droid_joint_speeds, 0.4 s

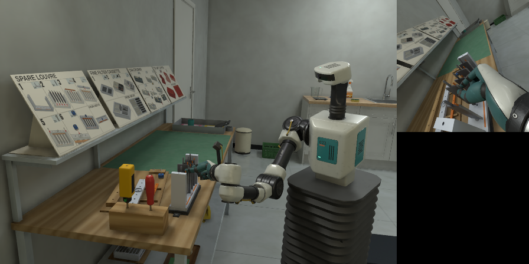R joints 56 -8 62 -85 -108 157, 585 -342 147, 45 -84 -29, -89 -46 -6, 0, tips 15 39 124, 17 52 125, 6 45 63, -10 43 56, -22 42 51. Torso joints 224. Base. Camera 1362 501 580, -68 -69 -23, -72 70 2

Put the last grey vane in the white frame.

[-0.02, 0.00, -0.01, 0.01, 0.00, 0.03, 1.00, 0.000, 0.000, 0.000, 0.000, 0.000, 0.000, 0.000, 0.000, 0.000, 0.000, 0.000, 0.000, 0.000, 0.000, 0.000, 0.000, 0.000, 0.000, 0.000]
